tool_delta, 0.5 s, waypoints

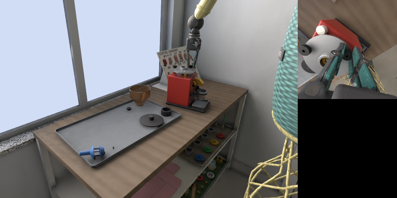R 256 301 1165, -1 100 0, 99 1 -16, 20. Base. Camera 1327, 0 42 91, 100 -1 0

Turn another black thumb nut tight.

R501501491500501568515
